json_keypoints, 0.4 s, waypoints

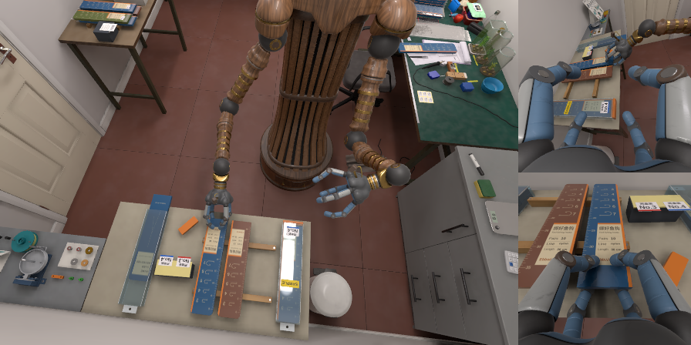R 836 -430 37, 85 0 -53, -37 -70 -60, 32, tips 0 -26 179, 28 -1 178, -1 26 179, -26 1 179. L 742 16 296, 23 -87 -43, -83 -41 39, 120, tips 0 70 179, 69 0 179, 0 -69 179, -69 0 179. Base. Camera 1120 -207 1262, -43 -4 -90, -10 100 0
{"right": {"points": [733.5, -430.3, 100.2, 845.4, -412.0, 52.9, 825.8, -448.8, 21.3], "thumb": [0.0, -26.2, 178.6], "index": [28.2, -1.4, 178.1], "middle": [-1.0, 25.7, 179.0], "ring": [-26.3, 0.8, 178.7]}, "left": {"points": [714.2, 121.0, 346.7, 684.1, -12.3, 322.4, 799.8, 44.5, 268.6], "thumb": [0.0, 70.0, 179.2], "index": [69.4, 0.0, 179.0], "middle": [0.0, -69.4, 179.0], "ring": [-69.4, 0.0, 179.0]}, "base": [0.0, 0.0, 0.000]}

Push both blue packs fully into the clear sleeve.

{"right": {"points": [721.0, -430.6, 95.0, 835.8, -421.1, 58.8, 828.5, -440.4, 40.7], "thumb": [0.0, -11.7, 171.0], "index": [9.4, 2.8, 169.3], "middle": [0.4, 2.4, 166.3], "ring": [-3.9, -1.8, 166.9]}, "left": {"points": [714.2, 121.1, 346.6, 683.9, -12.4, 322.5, 799.9, 44.6, 268.4], "index": [69.8, 0.0, 179.1], "middle": [0.0, -69.8, 179.0], "ring": [-69.8, 0.0, 179.0]}, "base": [-0.1, 0.1, 0.000]}
